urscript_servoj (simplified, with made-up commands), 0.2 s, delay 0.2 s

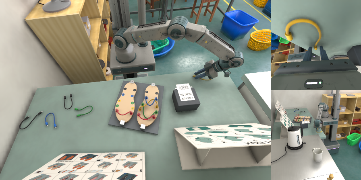R joints -61 64 1 53 -7 105 -9, 334 466 819, -22 -63 -74, 95 -32 -1, 26. Torso joints 423. Camera 884 64 1516, -57 -2 -82, 8 99 -8
servoj([-1.0705, 1.1102, 0.0217, 0.9247, -0.1189, 1.8320, -0.1502])
rq_move(194)
set_torso([0.423])

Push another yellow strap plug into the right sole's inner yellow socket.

servoj([-1.0693, 1.1103, 0.0224, 0.9336, -0.1196, 1.8223, -0.1497])
